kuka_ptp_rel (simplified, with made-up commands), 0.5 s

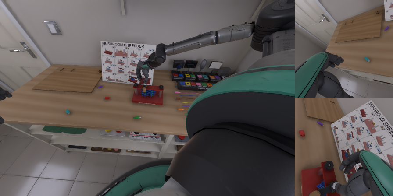R joints -33 113 17 112 73 -33 46, 490 -332 149, 2 1 -100, 100 8 2, 32, tips 14 22 125, 24 69 125, 6 69 126, -10 40 66, -22 39 59. L joints 54 42 -30 118 45 -105 42, 484 190 281, 0 0 -100, -100 0 0, 96, tips 15 12 123, 21 -106 124, 4 -106 125, -13 -107 122, -28 -104 102. Torso joints 348. Base. Head -37 46. Camera 76 -47 525, 53 -42 -74, -60 -80 2

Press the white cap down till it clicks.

R: PTP_REL {A1 -1.60, A2 0.61, A3 0.20, A4 -0.69, A5 -0.88, A6 1.20, A7 0.97}
R: GRIP(17.4)
R: SET_thumb({thumb_x 1.1, thumb_y 3.0, thumb_z 0.0})
L: PTP_REL {A1 0.22, A2 -0.23, A3 -0.20, A4 -0.33, A5 -0.12, A6 -0.01, A7 -0.07}
